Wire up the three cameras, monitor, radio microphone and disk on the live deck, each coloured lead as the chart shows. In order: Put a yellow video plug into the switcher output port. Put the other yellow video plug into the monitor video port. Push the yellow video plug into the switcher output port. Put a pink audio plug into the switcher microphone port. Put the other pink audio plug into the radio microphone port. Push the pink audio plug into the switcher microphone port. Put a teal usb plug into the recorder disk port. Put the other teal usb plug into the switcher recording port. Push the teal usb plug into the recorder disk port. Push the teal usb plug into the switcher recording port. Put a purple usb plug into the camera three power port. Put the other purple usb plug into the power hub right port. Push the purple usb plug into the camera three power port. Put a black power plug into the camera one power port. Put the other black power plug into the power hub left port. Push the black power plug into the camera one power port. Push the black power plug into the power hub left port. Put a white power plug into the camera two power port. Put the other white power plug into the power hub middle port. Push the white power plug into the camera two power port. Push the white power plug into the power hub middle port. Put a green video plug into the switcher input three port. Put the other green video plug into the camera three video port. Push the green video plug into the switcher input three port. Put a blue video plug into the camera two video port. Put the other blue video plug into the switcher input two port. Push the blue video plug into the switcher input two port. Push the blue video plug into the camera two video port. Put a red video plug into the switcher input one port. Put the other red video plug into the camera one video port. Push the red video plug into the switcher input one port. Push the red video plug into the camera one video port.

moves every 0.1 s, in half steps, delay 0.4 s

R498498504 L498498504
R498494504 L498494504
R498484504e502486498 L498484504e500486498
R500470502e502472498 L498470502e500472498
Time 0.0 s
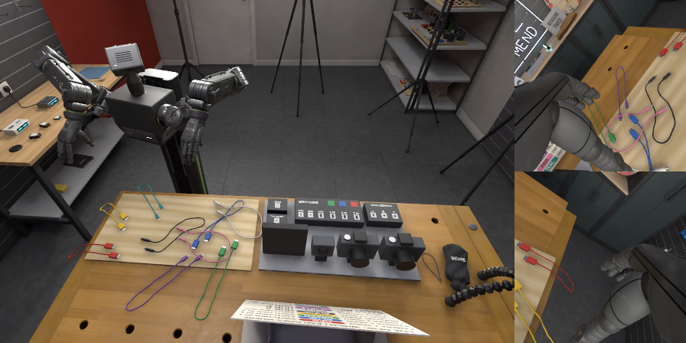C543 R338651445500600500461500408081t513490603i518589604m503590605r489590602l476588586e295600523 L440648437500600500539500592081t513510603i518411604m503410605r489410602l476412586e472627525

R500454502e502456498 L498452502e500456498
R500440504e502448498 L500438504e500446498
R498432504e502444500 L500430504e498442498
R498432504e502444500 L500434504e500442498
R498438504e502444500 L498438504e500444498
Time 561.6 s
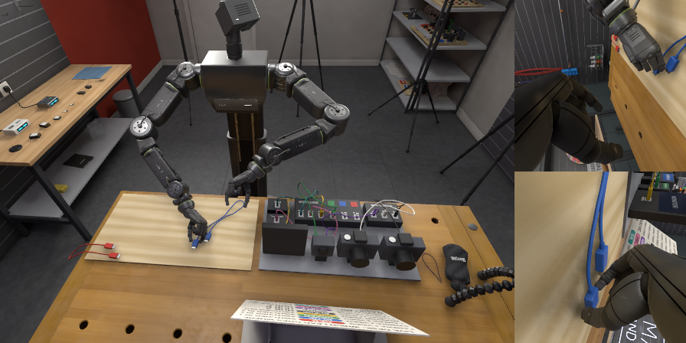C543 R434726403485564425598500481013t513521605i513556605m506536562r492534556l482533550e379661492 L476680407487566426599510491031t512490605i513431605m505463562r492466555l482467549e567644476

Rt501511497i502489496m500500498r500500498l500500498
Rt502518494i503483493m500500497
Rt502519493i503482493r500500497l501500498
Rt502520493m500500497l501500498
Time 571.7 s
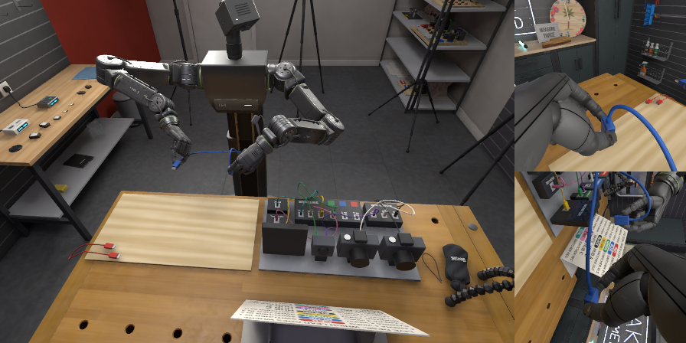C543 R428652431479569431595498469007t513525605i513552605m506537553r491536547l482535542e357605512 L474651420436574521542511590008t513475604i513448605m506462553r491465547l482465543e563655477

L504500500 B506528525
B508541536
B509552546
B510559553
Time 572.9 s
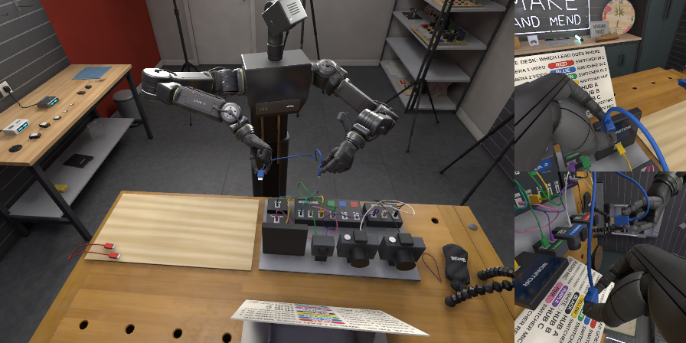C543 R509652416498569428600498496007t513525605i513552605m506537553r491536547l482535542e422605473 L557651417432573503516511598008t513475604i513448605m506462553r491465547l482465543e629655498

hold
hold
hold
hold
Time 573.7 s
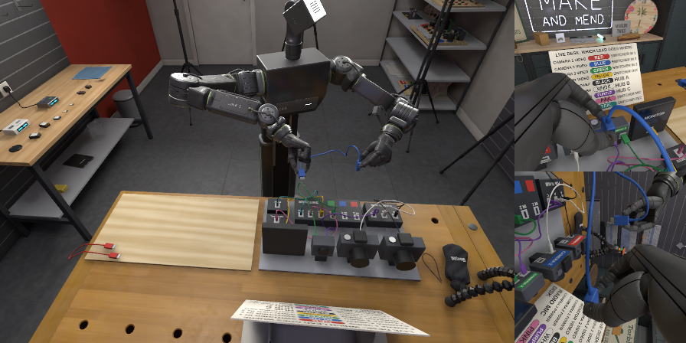C543 R530652416504569428600497503007t513525605i513552605m506537553r491536547l482535542e437605467 L578651421432574498509511599008t513475604i513448605m506462553r491465547l482465543e642655505

hold
hold
hold
hold
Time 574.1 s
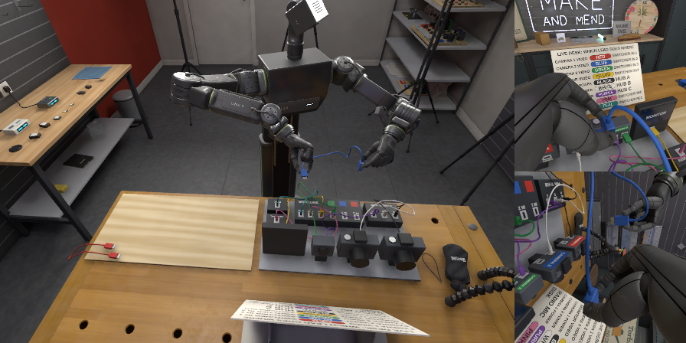C543 R532652416504569428600498503007t513525605i513552605m506537553r491536547l482535542e437605467 L579651421432573498509511599008t513475604i513448605m506462553r491465547l482465543e642655505

hold
hold
R506510502 L498526504
R512524502498500500500 L498556504502500500500
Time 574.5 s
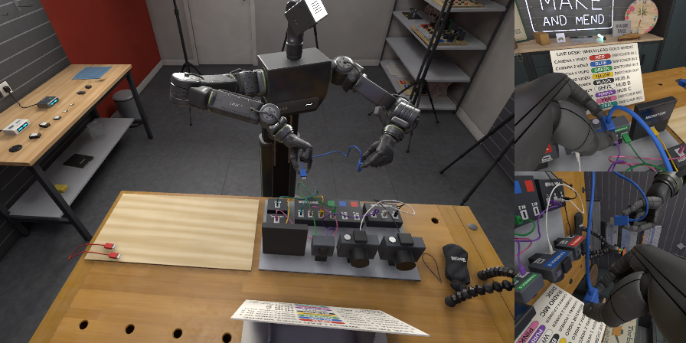C543 R531652416504569428600498503007t513525605i513552605m506537553r491536547l482535542e437605467 L579651421432574498509511599008t513475604i513448605m506462553r491465547l482465543e642655505

R522540502496500498500 L498596502506500498500
R528552502494502498500 L500620502
R532564502494502498500 L498640502508498498500
R536572502494502498500 L498648504508498498500
R538578502494502498500 L496650504508498498500
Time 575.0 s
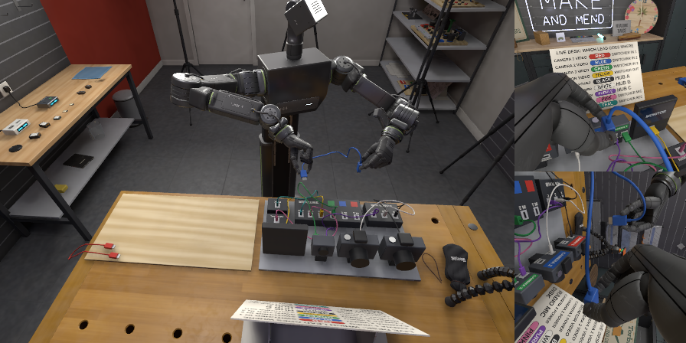C543 R532654416504569427600498503007t513525605i513552605m506537553r491536547l482535542e438607466 L579655421432574498509510599008t513475604i513448605m506462553r491465547l482465543e642659506

R540578502494502496500 L496648504506500496500
R538574502494502496500 L498636502
R534568502494502498500e540552470 L498622500504498498500
R530558502494500498500 L498598498502498498500
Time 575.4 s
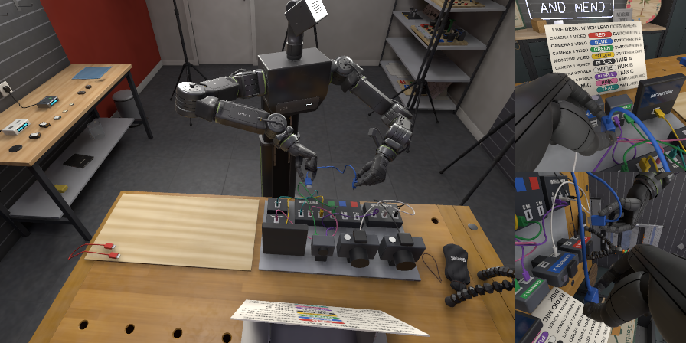C543 R537663416504567426600497502007t513525605i513552605m506537553r491536547l482535542e441613461 L579674421433574501508507599008t513475604i513448605m506462553r491465547l482465543e640665509

R524546502 L500574498
R516530504496500498500 L500544500
hold
L498506502
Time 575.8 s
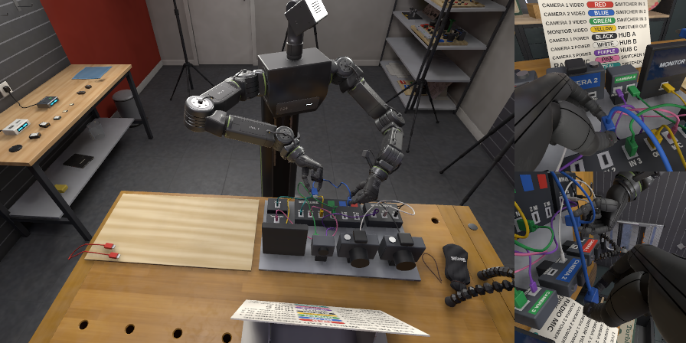C543 R543676415503564423600496501007t513525605i513552605m506537553r491536547l482535542e449624455 L578699421433575503508503600008t513475604i513448605m506462553r491465547l482465543e636674513

R500500502
hold
hold
L500498502
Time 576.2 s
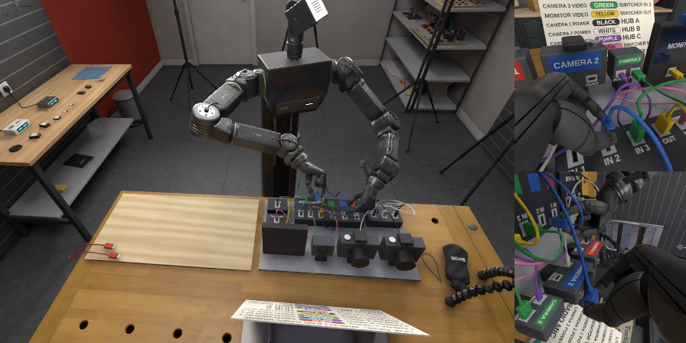C543 R546681415504563422600495501007t513525605i513552605m506537553r491536547l482535542e451628454 L578706420434575503508503600008t513475604i513448605m506462553r491465547l482465543e634676513

hold
R498498502
hold
hold
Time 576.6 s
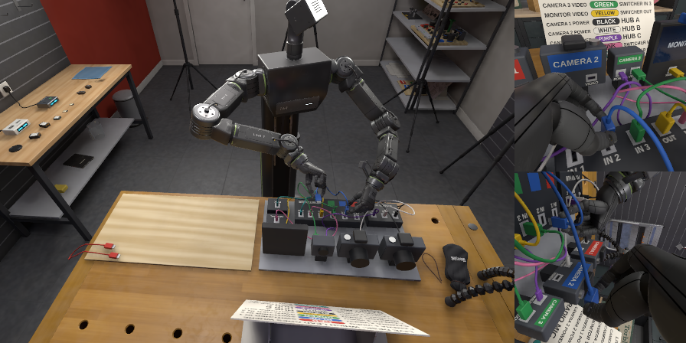C543 R546681415504563422600495501007t513525605i513552605m506537553r491536547l482535542e451628454 L578706420434575503508503600008t513475604i513448605m506462553r491465547l482465543e634676513

hold
L500502502500500502500
L500508502502502502500
L498512502
L498514502504502502500
L496512502
L498510502502500502500
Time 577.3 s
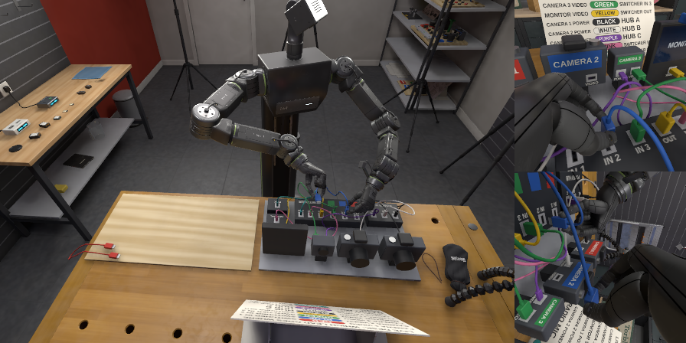C543 R546681415504563422600495501007t513525605i513552605m506537553r491536547l482535542e451628454 L578706420434575503508503600008t513475604i513448605m506462553r491465547l482465543e634676513

L500510502
L500510502
L500510502
L498512504
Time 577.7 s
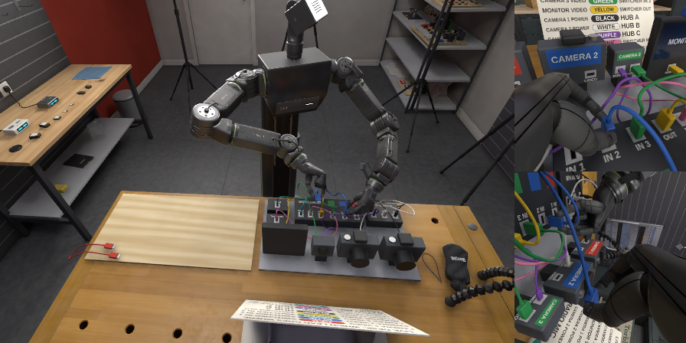C543 R546681415504563422600495501007t513525605i513552605m506537553r491536547l482535542e451628454 L578708420433574505509501600008t513475604i513448605m506462553r491465547l482465543e633677513

L498514504i504519492r500499500
L498516504
L498514502
hold
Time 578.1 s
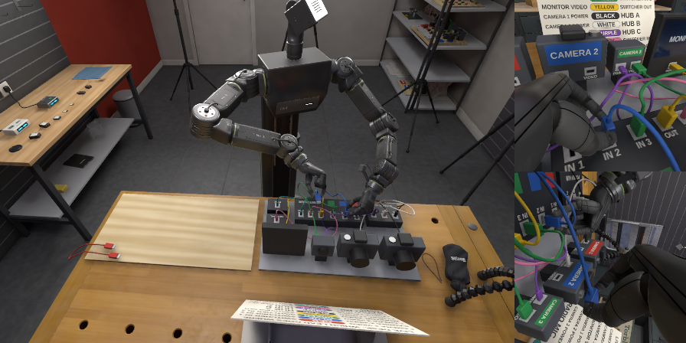C543 R546681415504563422600495501007t513525605i513552605m506537553r491536547l482535542e451628454 L578710420433574505509501600008t513475604i513448605m506462553r491465547l482465543e632678513

L498510500
hold
hold
hold
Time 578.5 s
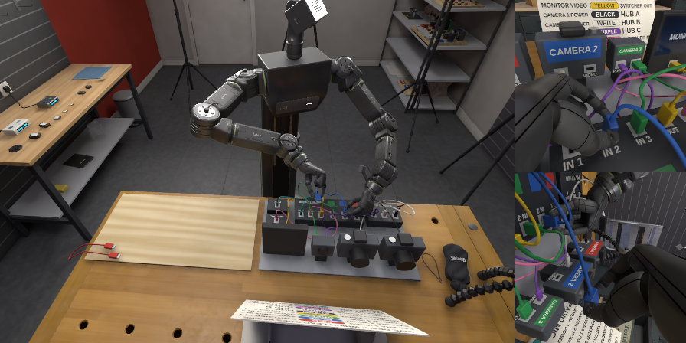C543 R546681416504562422600495501007t513525605i513552605m506537553r491536547l482535542e451628454 L578711420432573505508501600008t515475604i519449605m506462553r491464547l482465543e632678513

L498508502500500500500
L502510500508494512500t500475491i498521491
Rt502520493i503482493 L506512498516488522500t500474490i498522490
L506514500516488522500i500523490
L502514502
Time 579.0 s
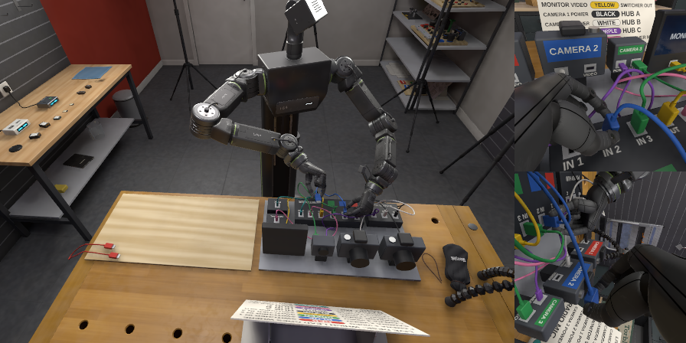C543 R546681416504563422600495501007t513525605i513552605m506537553r491536547l482535542e451628454 L578712420432573505508501600008t516476605i520449605m506462553r491464547l482465543e632678513

L500514504e500504498
L498514502
L498514502
hold
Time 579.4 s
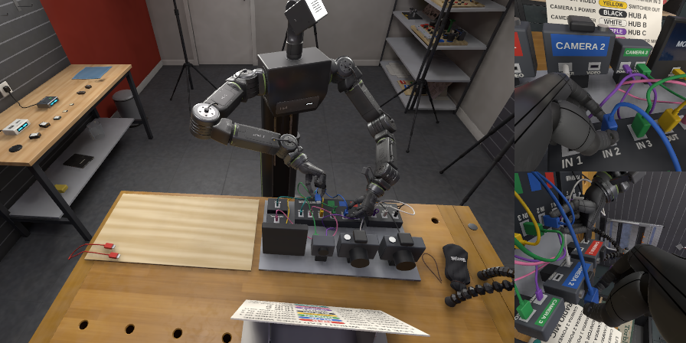C543 R546681415504563422600495501007t513525605i513552605m506537553r491536547l482535542e451628454 L578712420425566506504496600007t515475604i514448605m506462553r491464547l482465543e631679513

hold
L498506504i502524489
L498500504t499483494i501517493m500501502r500500501l500500501
Lt497498499i499501499m500500505r500501503l500501502
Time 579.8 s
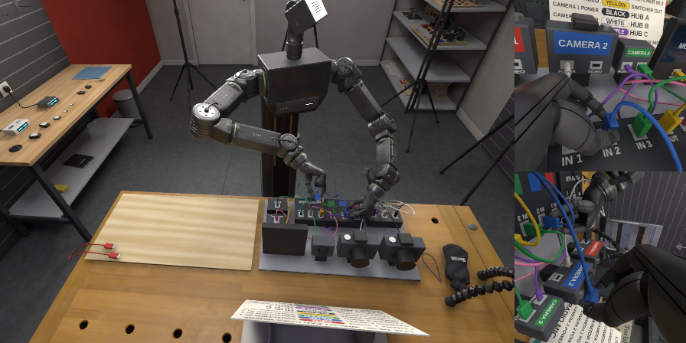C543 R546681416504563422600495501007t513525605i513552605m506537553r491536547l482535542e451628454 L579712420424565505503495600007t516475604i515448605m506462553r491464547l482465543e631679513

Lt497509500i498490500m500501508r500502507l501502505
Lt497510500i498488500m500501507l501502506
Lt498511500i498488500
Lt499505500i499495500r500500502l500500502
Lt500501500i500499500r500500502l500500501
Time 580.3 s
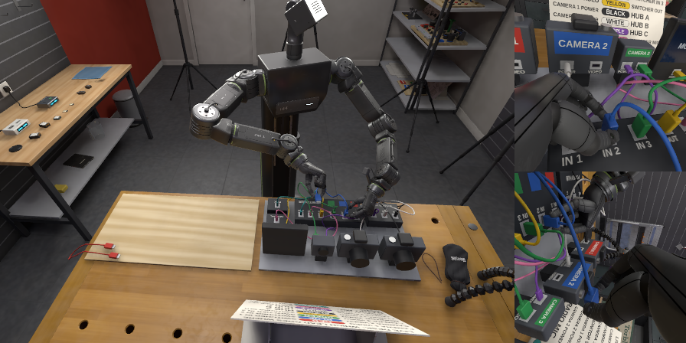C543 R546681415504563422600495501007t513525605i513552605m506537553r491536547l482535542e451628454 L578712420424565506503495600008t515475604i515448605m506463555r491464548l482466543e632679513

Li500501500r500500501
L500498502
hold
hold
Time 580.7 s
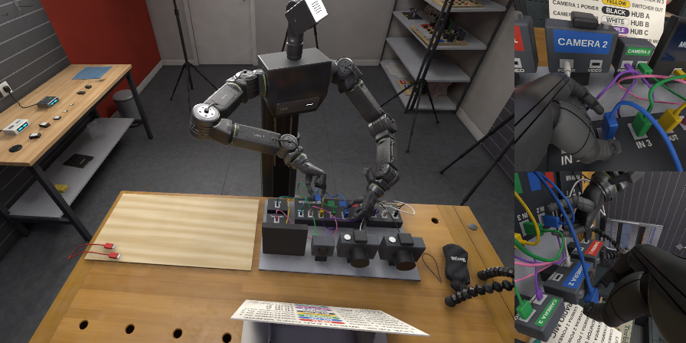C543 R546681415504563422600495501007t513525605i513552605m506537553r491536547l482535542e451628454 L578713420424565506503494600024t513486604i513435605m506464562r491466554l482468549e632679513

L496488502496504494500
L492478502494506486500
L490466502490510476500
L494462500488512472500
L496470500490510478500
hold
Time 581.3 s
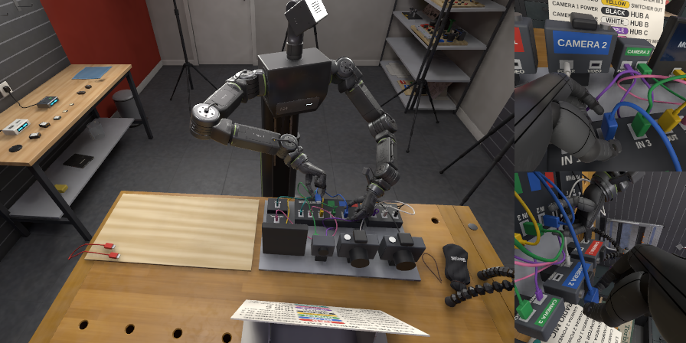C543 R546681415504563422600495501007t513525605i513552605m506537553r491536547l482535542e451628454 L578711420426567506504496600023t513485604i513436605m506464562r491466555l482468550e632679513

hold
hold
hold
hold
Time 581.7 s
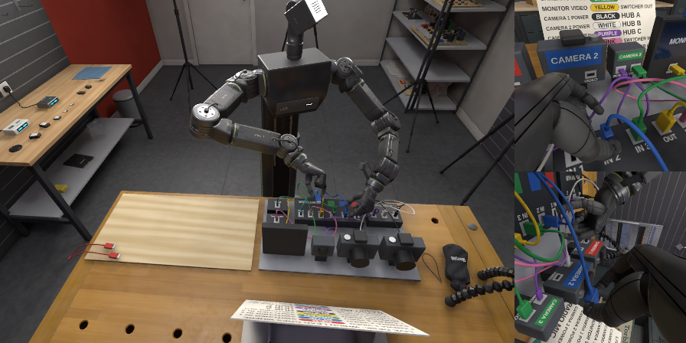C543 R546681415504563422600495501007t513525605i513552605m506537553r491536547l482535542e451628454 L578707420435576506509500600023t513485604i513436605m506464562r491466555l482468550e634676511

hold
L498498502
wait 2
L498498504t500495500i500505500
hold
Li500505500
Lt500496500i500505500
Lt500496500i500505500
Lt500496500i500505500
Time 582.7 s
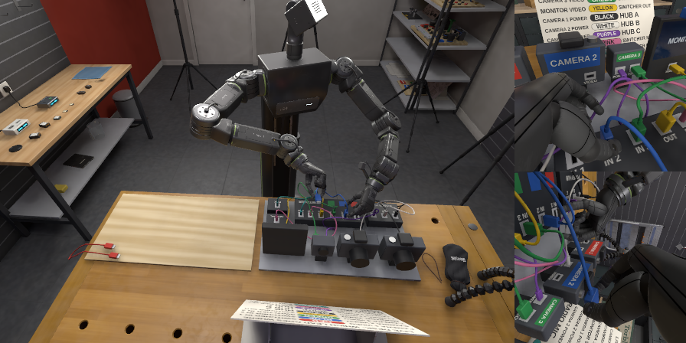C543 R546681415504563422600495501007t513525605i513552605m506537553r491536547l482535542e451628454 L577707420436576506509500600020t513483604i513438605m506464562r491466555l482468550e634675511

Lt500496500i500505500
Lt500496500i501505500
Lt500496500i501505500
Lt500496500i501505500
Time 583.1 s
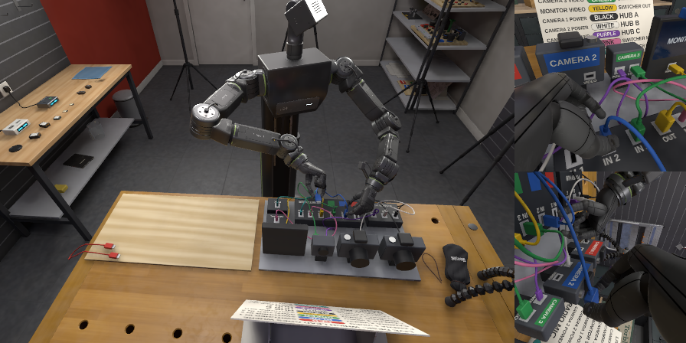C543 R546681415504563422600495501007t513525605i513552605m506537553r491536547l482535542e451628454 L577707420436576506509500600012t513478604i513444605m506464562r491466555l482468550e634675511

Lt499496500i500505500
Lt499495500i500505500
Lt500495500i501505500
hold
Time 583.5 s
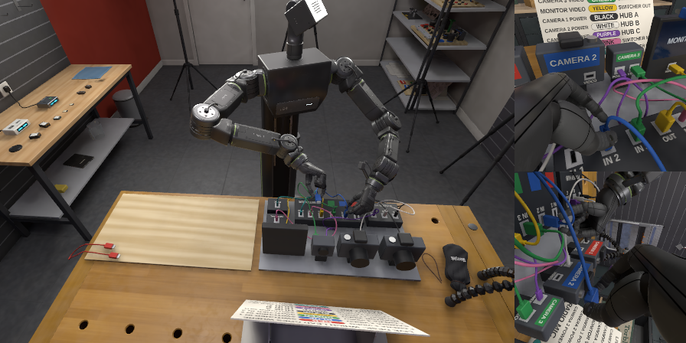C543 R546681415504563422600495501007t513525605i513552605m506537553r491536547l482535542e451628454 L577707420436576506509500600005t513474604i513450605m506464562r491466555l482468550e634675511

Lt501494498i501507498
Lt501488496i502512495m500500498r500500498l500499499
Lt501485495i502516494m500500497l501500498
Lr500500497l501499498
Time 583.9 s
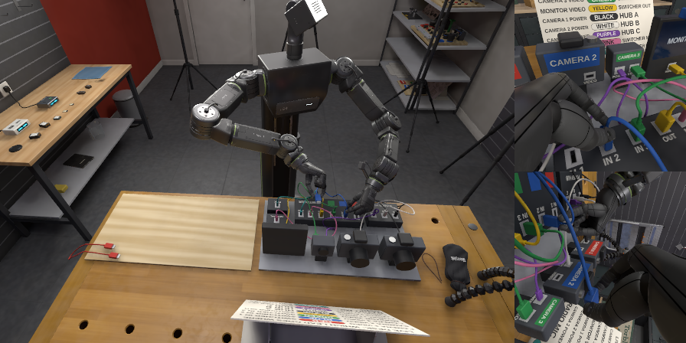C543 R546681415504563422600495501007t513525605i513552605m506537553r491536547l482535542e451628454 L577707420436576506509500600000t512470605i514454606m506464562r491466555l482468550e634675511

Lt501486495i500512495m500500497l501499498
Lt501490497i498507497r500500498l501500498
Li498506498m500500497r500500498l500500498
Lt502489497i500508497r500500498
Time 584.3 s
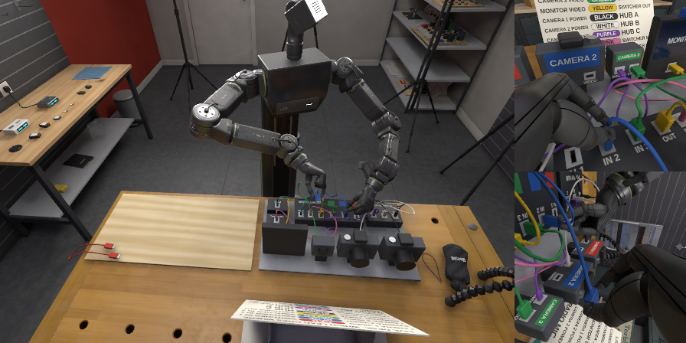C543 R546681415504563422600495501007t513525605i513552605m506537553r491536547l482535542e451628454 L577707420436576506509500600000t513470605i517457606m506464560r491466554l482467548e634675511

Lt502487497i501510497r500500498
Lt503486496i502510496m500499498r500499498l500499499
Lt503484495i502511495l500499498
L498502502t503484495i502513495m500499498r500499498
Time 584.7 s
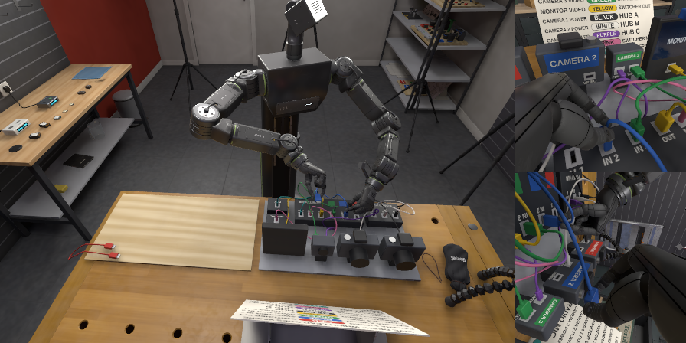C543 R546681415504563422600495501007t513525605i513552605m506537553r491536547l482535542e451628454 L577706420436576506509500600000t511470605i515457605m506464557r492466551l483467546e634675511

Lt503483494
L498504502l500499499
L498506502i500512494m500500499r500499499
L498510504t502483494i500512494
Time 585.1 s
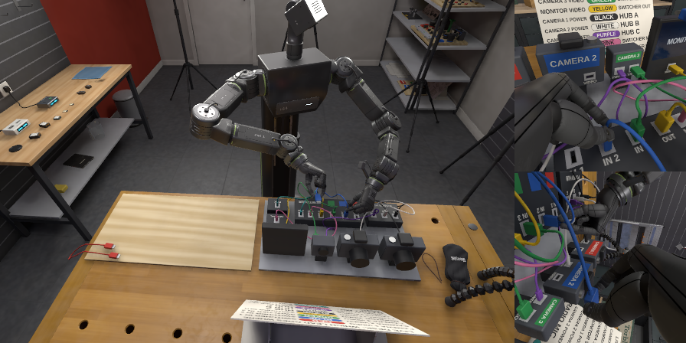C543 R546681415504563422600495501007t513525605i513552605m506537553r491536547l482535542e451628454 L577706420436576506509500600000t511470605i514458605m506463554r492465549l482466544e634675511

L498516504
L498522504
L498524502i502511495
L498528502
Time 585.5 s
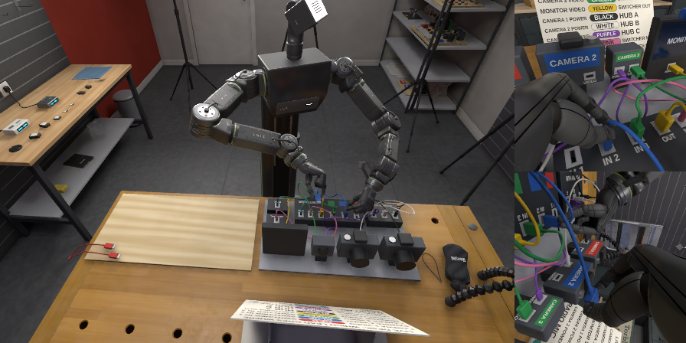C543 R546681415504563422600495501007t513525605i513552605m506537553r491536547l482535542e451628454 L577707420436576506509500600000t512470605i517460605m506462553r492465548l482465543e634675511

L498528500
hold
hold
hold
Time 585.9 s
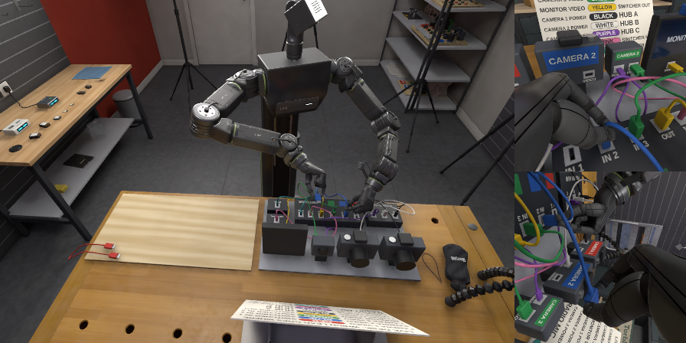C543 R546681416504562422600495501007t513525605i513552605m506537553r491536547l482535542e451628454 L577708420436576506509500600000t512471606i515462604m506462553r492464547l482465543e634676511

hold
L494518494
L492516490
L492520490
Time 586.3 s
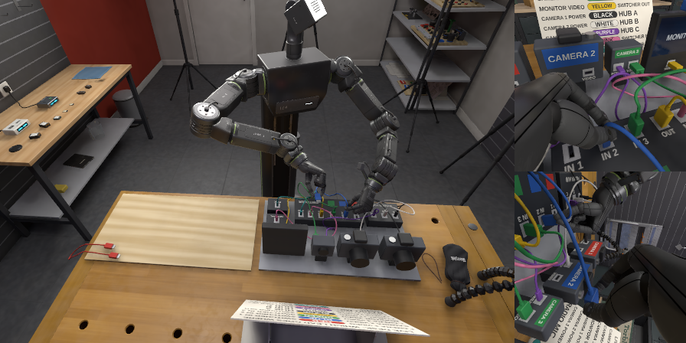C543 R546681416504562422600495501007t513525605i513552605m506537553r491536547l482535542e451628454 L577708421436576506509500600000t513471606i516464603m506462553r492464547l482465543e633676511

L494522492
L496522496
hold
hold
hold
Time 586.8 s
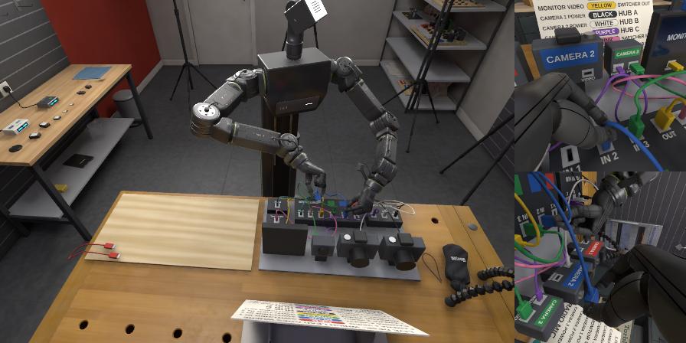C543 R546681416504562422600495501007t513525605i513552605m506537553r491536547l482535542e451628454 L576709419436576506510500600000t516469605i516464603m506462553r492464547l482465543e632676510

hold
hold
hold
L504492502i501509496
